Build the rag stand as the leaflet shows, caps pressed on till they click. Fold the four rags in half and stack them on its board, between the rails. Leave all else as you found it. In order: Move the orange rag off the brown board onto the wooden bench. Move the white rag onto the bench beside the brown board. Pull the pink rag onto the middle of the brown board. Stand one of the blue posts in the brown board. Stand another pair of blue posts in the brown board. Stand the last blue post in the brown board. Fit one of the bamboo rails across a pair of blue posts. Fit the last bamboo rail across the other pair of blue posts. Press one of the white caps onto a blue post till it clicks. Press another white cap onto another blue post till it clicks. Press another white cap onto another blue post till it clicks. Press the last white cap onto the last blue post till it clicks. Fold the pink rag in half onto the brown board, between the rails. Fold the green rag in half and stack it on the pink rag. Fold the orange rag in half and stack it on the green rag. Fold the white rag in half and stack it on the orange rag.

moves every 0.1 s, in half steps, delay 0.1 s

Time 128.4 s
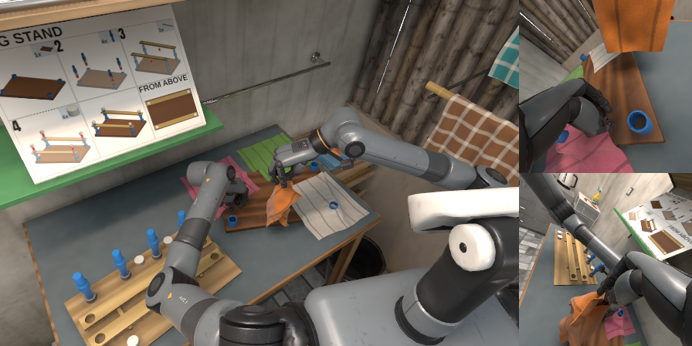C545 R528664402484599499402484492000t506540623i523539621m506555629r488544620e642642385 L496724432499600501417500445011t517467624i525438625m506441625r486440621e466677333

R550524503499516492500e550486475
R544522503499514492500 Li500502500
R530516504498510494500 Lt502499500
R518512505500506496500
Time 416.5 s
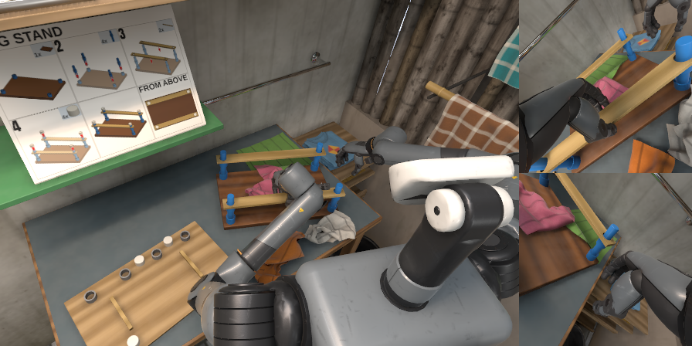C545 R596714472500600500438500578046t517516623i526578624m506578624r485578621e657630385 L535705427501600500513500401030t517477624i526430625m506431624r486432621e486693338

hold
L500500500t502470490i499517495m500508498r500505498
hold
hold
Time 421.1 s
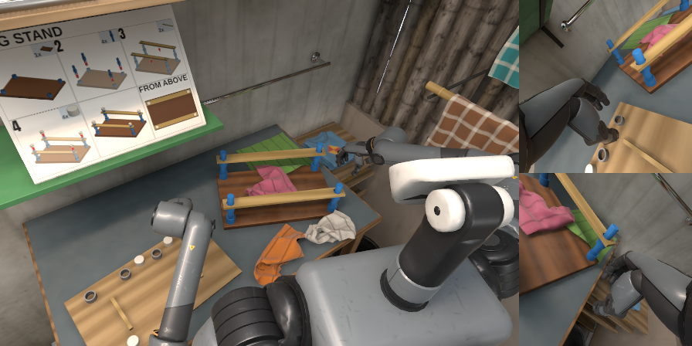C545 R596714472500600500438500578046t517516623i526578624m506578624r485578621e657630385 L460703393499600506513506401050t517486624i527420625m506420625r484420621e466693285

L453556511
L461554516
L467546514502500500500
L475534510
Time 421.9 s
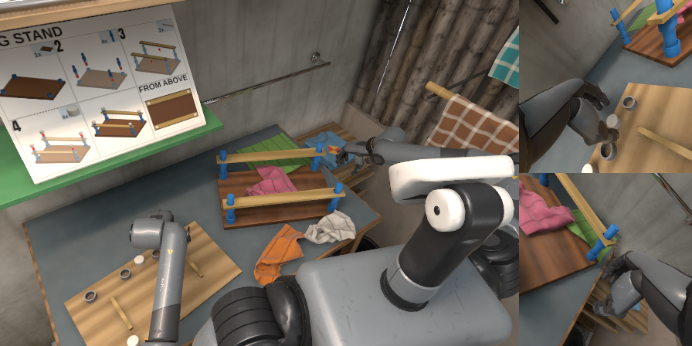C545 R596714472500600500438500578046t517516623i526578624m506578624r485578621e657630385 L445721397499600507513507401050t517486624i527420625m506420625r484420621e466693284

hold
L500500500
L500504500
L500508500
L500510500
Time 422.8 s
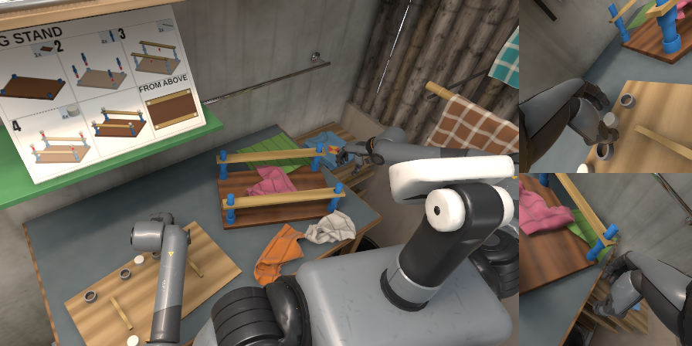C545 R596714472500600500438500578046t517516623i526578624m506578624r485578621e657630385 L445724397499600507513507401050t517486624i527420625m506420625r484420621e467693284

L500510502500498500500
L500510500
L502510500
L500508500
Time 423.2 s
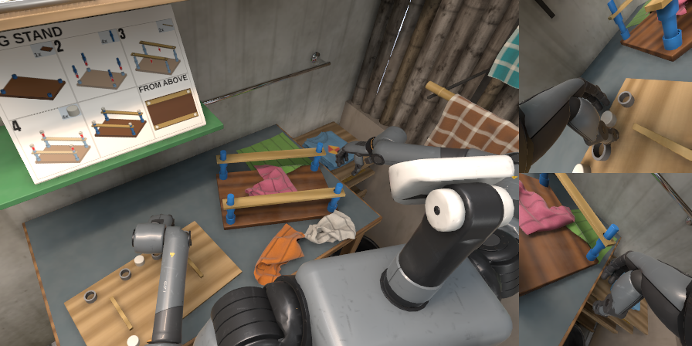C545 R596714472500600500438500578046t517516623i526578624m506578624r485578621e657630385 L445726397499600507514507401050t517486624i527420625m506420625r484420621e468694284

L500500500
hold
hold
hold
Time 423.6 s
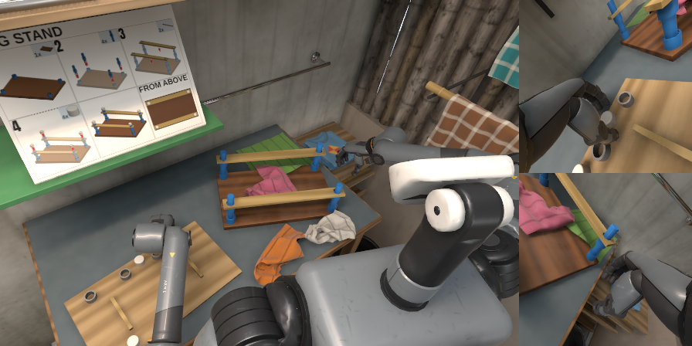C545 R596714472500600500438500578046t517516623i526578624m506578624r485578621e657630385 L445726397499600507514507401050t517487624i527420625m506420625r484420621e468694284

hold
hold
Lt500496500i500504500m500505500r500504500
Lt500495500i500505500r500505500
Li500505500m500505500r500505500
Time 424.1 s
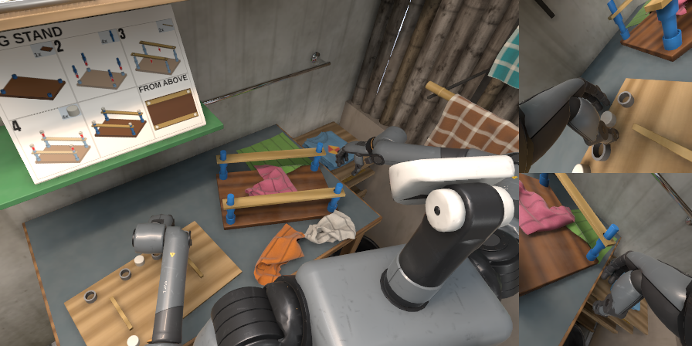C545 R596714472500600500438500578046t517516623i526578624m506578624r485578621e657630385 L445726397499600507514507401048t517486624i526421625m506421625r485421621e468694284

Lt500496500i500505500m500505500r500505500
Lt500496500i500505500m500505500r500505500
Lt500496500i500505500m500505500r500505500
Lt500496500i500505500m500505500r500505500
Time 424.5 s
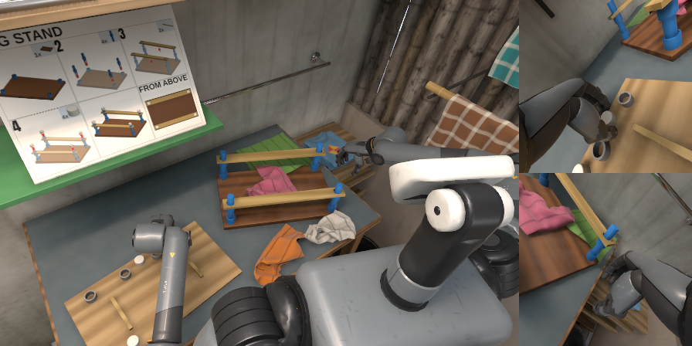C545 R596714472500600500438500578046t517516623i526578624m506578624r485578621e657630385 L445726397499600507514507401036t517481624i526428625m506428625r485428621e468694284

Lt500495500i499505500m500505500r500505500
Lt500495500i499505500m500505500r500505500
Lt500495500i499506500m500505500r500505500
Lt500495500i499506500m500505500r500505500
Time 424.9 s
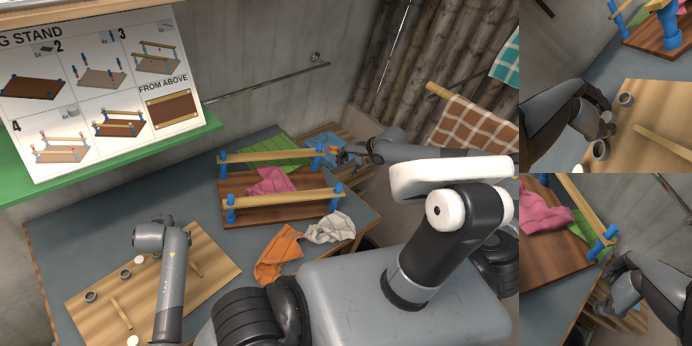C545 R596714472500600500438500578046t517516623i526578624m506578624r485578621e657630385 L445726397499600507514507401025t517475624i525434625m506434625r486434621e468694284

Lt500496499i500502499m500501499r501506500
Lt501484496i499507497m500503498
Lt502474491i499513495m500506497
Lt503471489i499516495m500509497
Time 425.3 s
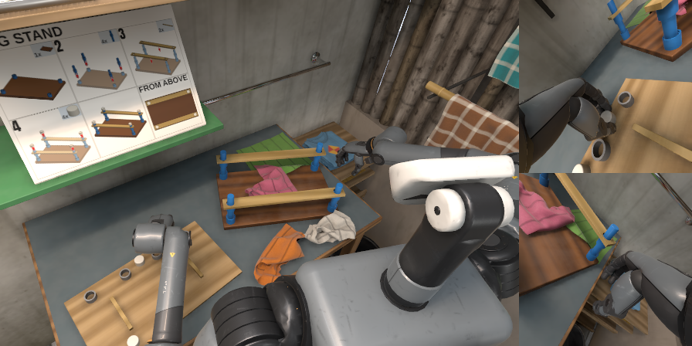C545 R596714472500600500438500578046t517516623i526578624m506578624r485578621e657630385 L445726397499600507514507401021t517473624i525437625m506436625r486441621e468694284

Lt504472489i499517494m500511496
Lt504473490r500501500
Lt505474490m500512495
hold
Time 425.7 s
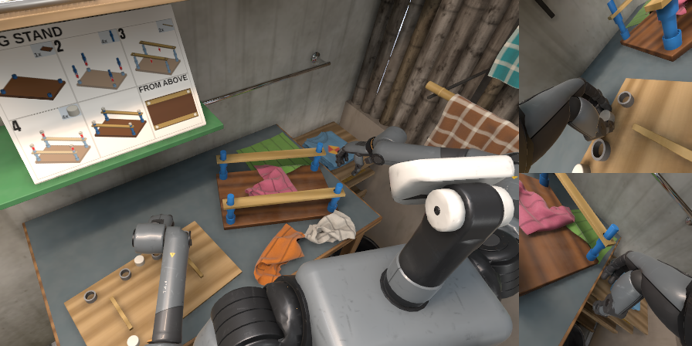C545 R596714472500600500438500578046t517516623i526578624m506578624r485578621e657630385 L445726397499600507514507401018t516470623i525437625m506435625r486442621e468694284

L500494500
L500480498
L504460496
L512442497
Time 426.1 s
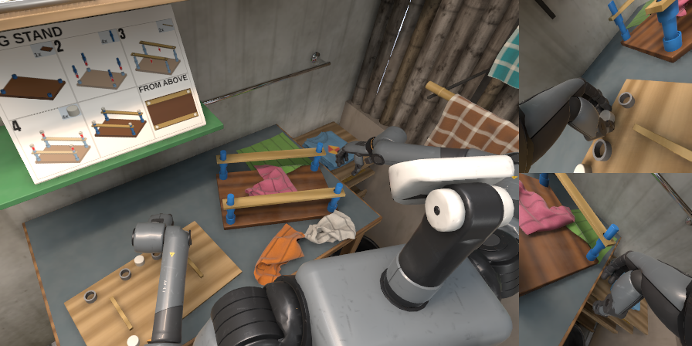C545 R596714472500600500438500578046t517516623i526578624m506578624r485578621e657630385 L445725397499600507514507401018t516470623i525437625m506435625r486442621e468693284

L520434497500498500500
L530434498500496500500
L538436500498496500500
L542440501498494500500
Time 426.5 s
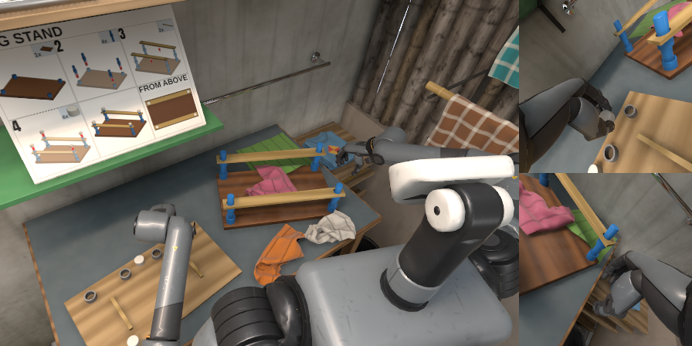C545 R596714472500600500438500578046t517516623i526578624m506578624r485578621e657630385 L449711396499600507516507402018t516470623i525437625m506435625r486442621e466692285

L542440501500494500500
L542440501500494498500
L544442503500494500500
L548446509500494500500
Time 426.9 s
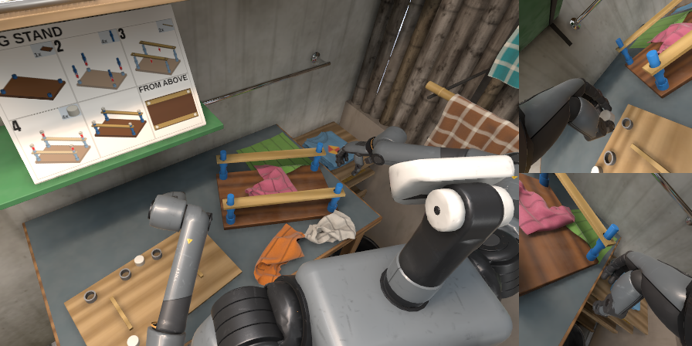C545 R596714472500600500438500578046t517516623i526578624m506578624r485578621e657630385 L459698397499600507520507402018t516470623i525437625m506435625r486442621e465693290

L551456517498494500500
L556470530498492500500
L558484540500492500500
L557494544500492498500
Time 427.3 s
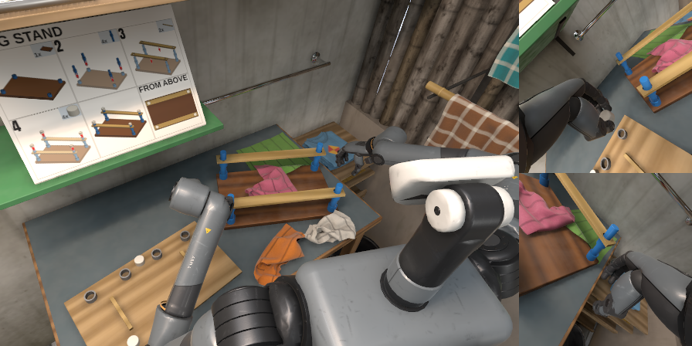C545 R596714472500600500438500578046t517516623i526578624m506578624r485578621e657630385 L470688401498600507526507404018t516470623i525437625m506435625r486442621e463692301

L557498546500492498500t506474490
L557498546500492500500
L555502544500492500500
L550506539502494500500
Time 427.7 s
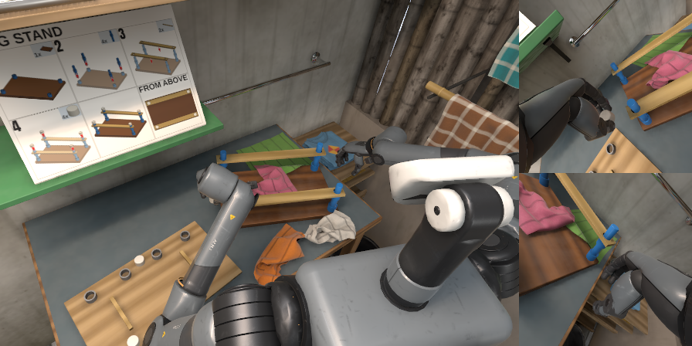C545 R596714472500600500438500578046t517516623i526578624m506578624r485578621e657630385 L482687411498600506532507405018t517470623i525437625m506436625r486442621e466692315

L540510531502496500500
L529512520t504475491m500511496
L517512513t503482495i499512496m500509497
hold
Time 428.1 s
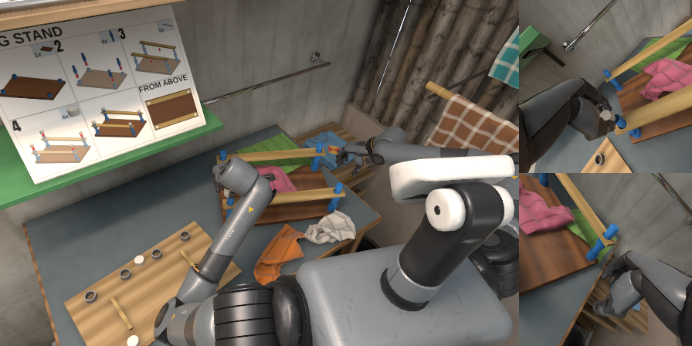C545 R596714472500600500438500578046t517516623i526578624m506578624r485578621e657630385 L491689418497600507535507407018t518471623i525437625m506436624r486442621e470693323

L502502500
Lt502480494m500508497
hold
hold
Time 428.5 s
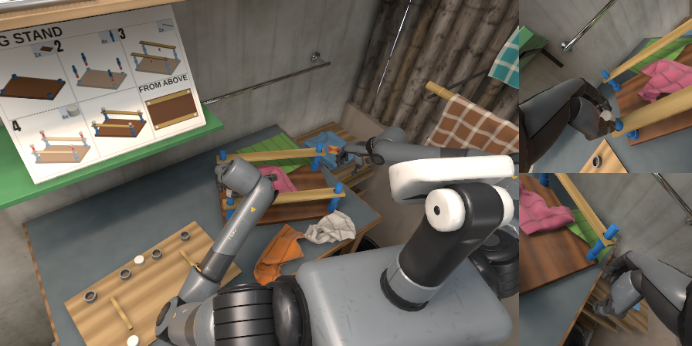C545 R596714472500600500438500578046t517516623i526578624m506578624r485578621e657630385 L492690418498600507535507407018t518472624i525437624m506437624r486442621e470693323

L500504500
L500506500
L500506500
L500506500
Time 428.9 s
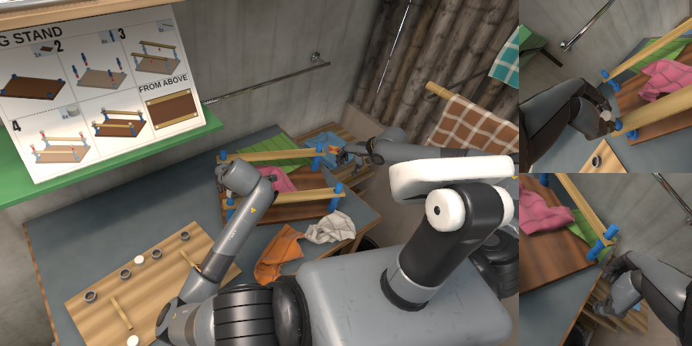C545 R596714472500600500438500578046t517516623i526578624m506578624r485578621e657630385 L492691418498600507535507407018t518472624i525437624m506437625r486442621e470693323

L500508500
L498506500
L498506500
L500506500
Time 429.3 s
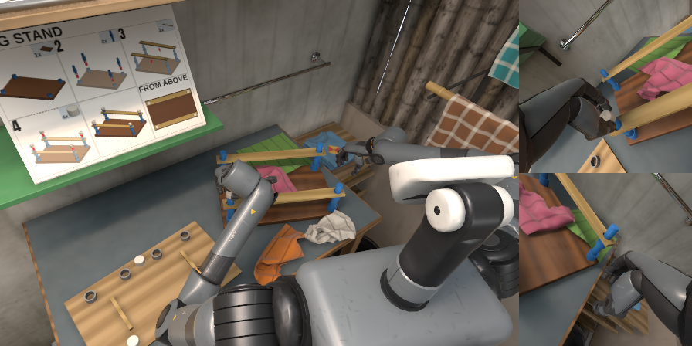C545 R596714472500600500438500578046t517516623i526578624m506578624r485578621e657630385 L492692418498600507535507407018t518472624i525437624m506437625r486442621e470693322

L500506500
L500506498
L500508498
L500508500
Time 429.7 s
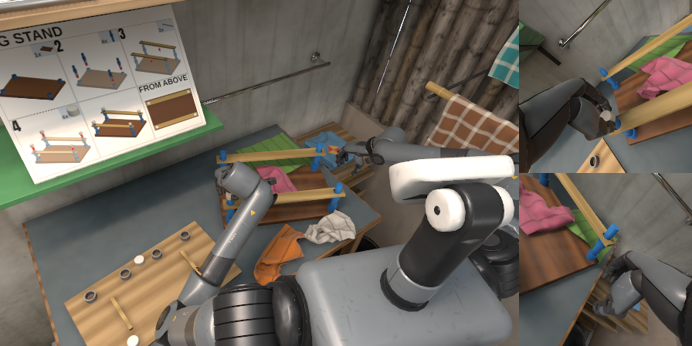C545 R596714472500600500438500578046t517516623i526578624m506578624r485578621e657630385 L492694418498600507535507407018t518472624i525437624m506437625r486442621e470694321

L500506500
L500506500
L500508500
L500508500
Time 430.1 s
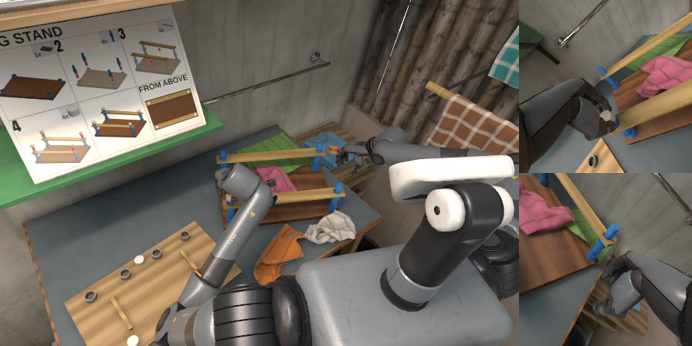C545 R596714472500600500438500578046t517516623i526578624m506578624r485578621e657630385 L492696418498600507535507407018t518472624i525437624m506437625r486442621e470694320

L500506500
L500508500
L500510500t502478493i499513496
L500500500t502475491i499515495m500509496
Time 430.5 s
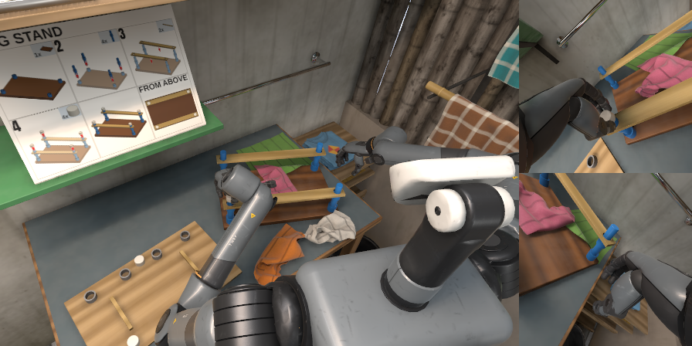C545 R596714472500600500438500578046t517516623i526578624m506578624r485578621e657630385 L492696418498600507535508407018t518471623i525437624m506437625r486442621e471694319

Lt503472490i499516494m500510496
hold
Lt504473490
Lm500511495
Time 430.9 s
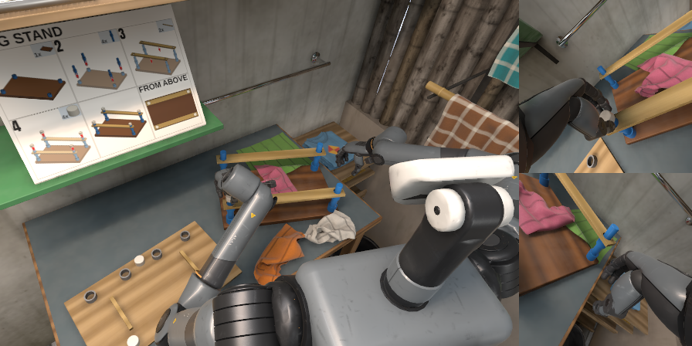C545 R596714472500600500438500578046t517516623i526578624m506578624r485578621e657630385 L492696418498600507535507407018t517471623i525438624m506436625r486442621e471694320

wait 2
L500498500
L500496500500500500500
L500494500
L500492500
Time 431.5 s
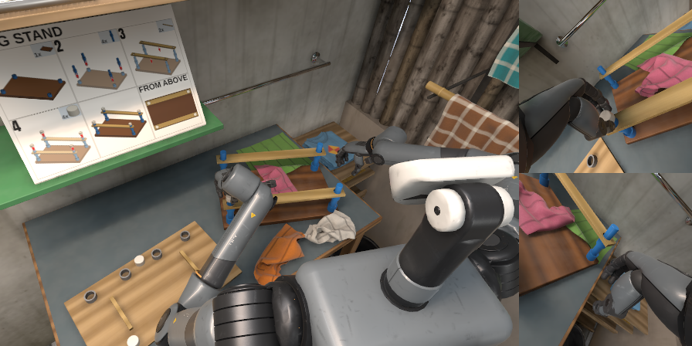C545 R596714472500600500438500578046t517516623i526578624m506578624r485578621e657630385 L492696418498600506535507407017t517471623i525438624m506436625r486442621e471694320

hold
hold
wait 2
L500502500
L500506500
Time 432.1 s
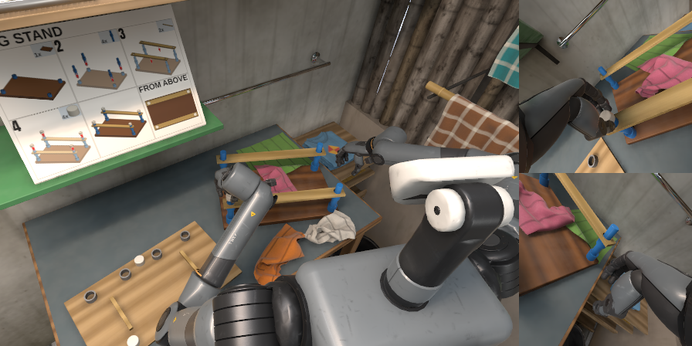C545 R596714472500600500438500578046t517516623i526578624m506578624r485578621e657630385 L492695418498600506535507407017t517471623i525438624m506436625r486442621e471694320

L500508500
L500508500
L500508500
L498512500
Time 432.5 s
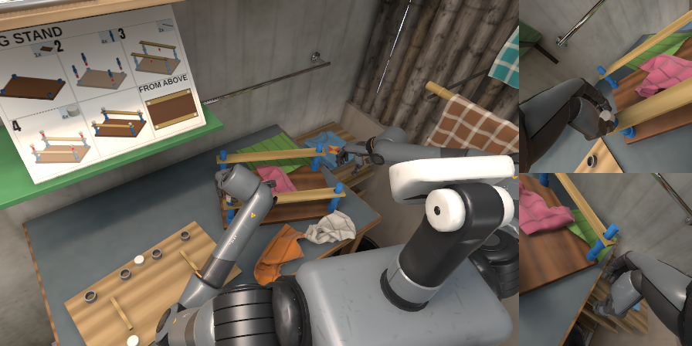C545 R596714472500600500438500578046t517516623i526578624m506578624r485578621e657630385 L492696418498600507535507407017t517471623i525438624m506436625r486442621e471694320

L498514500
L498502502500500500500
L498500500
hold
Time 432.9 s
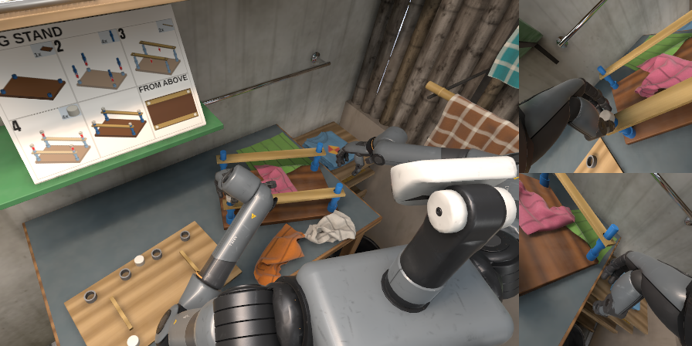C545 R596714472500600500438500578046t517516623i526578624m506578624r485578621e657630385 L492696418498600507535507407017t517471623i525438624m506436624r486442621e471694320

L500502500
hold
hold
Lt504475491
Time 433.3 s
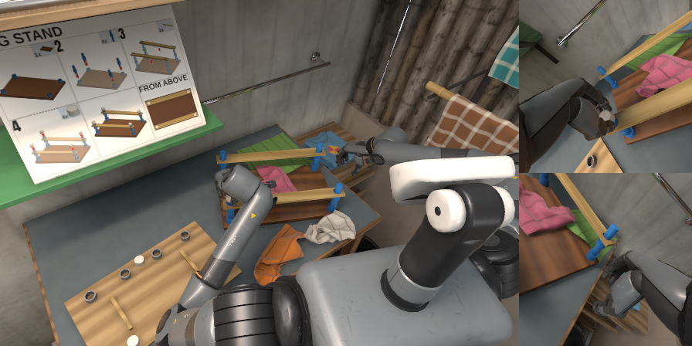C545 R596714472500600500438500578046t517516623i526578624m506578624r485578621e657630385 L492696418498600507535507407017t517471623i525438624m506436624r486442621e471694320

L498502500498500500500t502488497i499508498m500505498
Lt500501500i500499500m500500501
Lm500499500r500499500
Lt500501500i500498500m500498500r500498500
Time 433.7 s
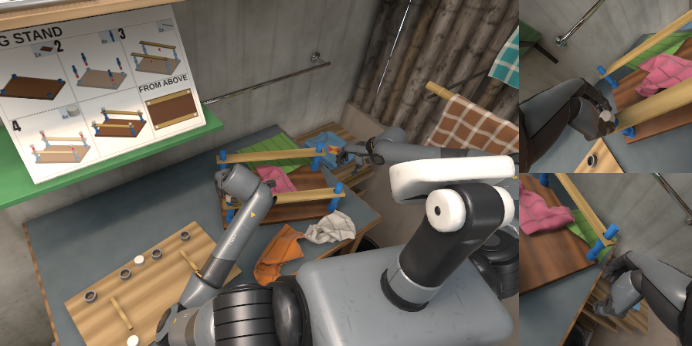C545 R596714472500600500438500578046t517516623i526578624m506578624r485578621e657630385 L492696418498600506535507407021t516473623i525436625m506435625r486442621e471694320

Lt500501500i500498500m500498500r500497500
Lt500503500i500497500m500497500r500496500
Lt500509500i501491500m500492500r499488500
Lt500513500i501487500m500487500r498483500
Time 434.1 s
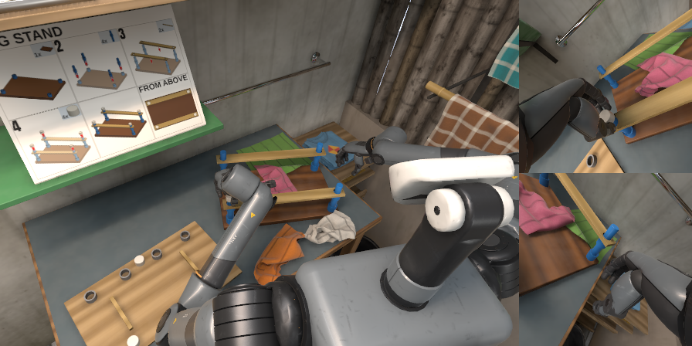C545 R596714472500600500438500578046t517516623i526578624m506578624r485578621e657630385 L492697418498600506535506407026t516475623i525433625m506432625r486438621e471694320

Li501489500r499487500
Lr499490500
hold
Li500499500
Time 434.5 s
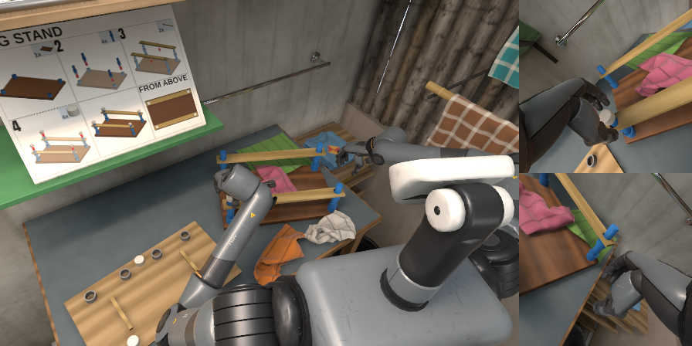C545 R596714472500600500438500578046t517516623i526578624m506578624r485578621e657630385 L492697418498600506535506407050t516486623i526421625m506420625r485421621e471694320

hold
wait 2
L502482500
L498466496502500500500
L485458485502502500500
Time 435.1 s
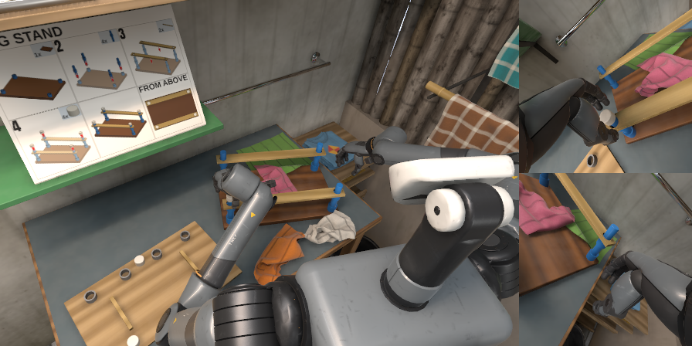C545 R596714472500600500438500578046t517516623i526578624m506578624r485578621e657630385 L492695418498600506535506407051t516487623i527420625m506420625r484420621e471694320

L466462472500504500500
L450482459500506500500
L441506452500508500500
L439516450500508500500
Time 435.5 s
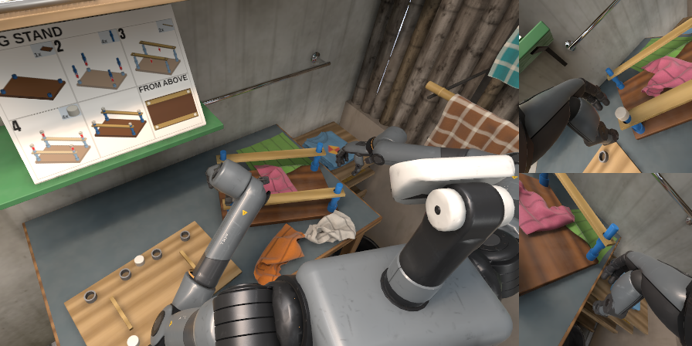C545 R596714472500600500438500578046t517516623i526578624m506578624r485578621e657630385 L486688413498600507532507406051t516487623i527420625m506420625r484420621e468693317

L439516450500508500500
L439516450500508502500
L439516450500508502500
L437516450500508500500
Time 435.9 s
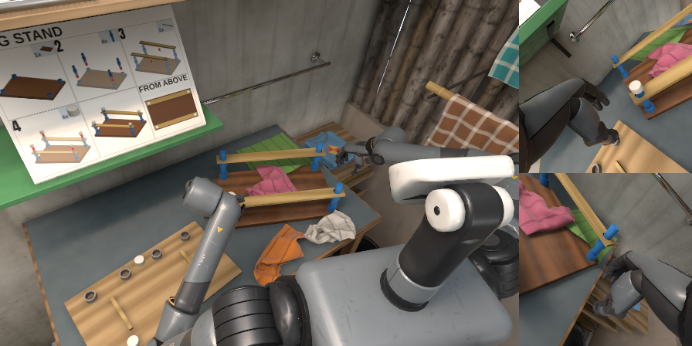C545 R596714472500600500438500578046t517516623i526578624m506578624r485578621e657630385 L472692402498600508526508404051t516487623i527420625m506420625r484420621e465693300

L437518452498506500500
L439520454498506500500
L439526456500506500500
L438534464500506500500
